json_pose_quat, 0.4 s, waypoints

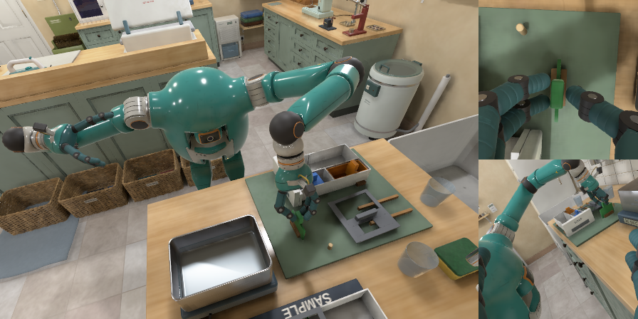R 320 -272 238, 17 98 -7, 89 -19 -41, 126, tips 0 -75 146, 12 74 147, -12 74 147. L 585 210 82, 34 7 -94, 11 -99 -4, 14, tips 0 16 144, 12 -15 146, -12 -15 146. Base. Camera 880 54 598, -72 6 -69, 17 98 -10
{"right": {"position": [0.320, -0.272, 0.238], "rotation": [0.538, -0.646, -0.342, -0.419], "gripper": 0.126, "thumb": [0.000, -0.075, 0.146], "index": [0.012, 0.074, 0.147], "middle": [-0.012, 0.074, 0.147]}, "left": {"position": [0.585, 0.210, 0.082], "rotation": [0.028, -0.983, -0.051, -0.174], "gripper": 0.014, "thumb": [0.000, 0.016, 0.144], "index": [0.012, -0.015, 0.146], "middle": [-0.012, -0.015, 0.146]}, "base": [0.000, 0.000, 0.000]}

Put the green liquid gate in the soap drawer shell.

{"left": {"position": [0.586, 0.210, 0.082], "thumb": [0.000, 0.018, 0.146], "index": [0.012, -0.012, 0.146], "middle": [-0.012, -0.015, 0.147]}}
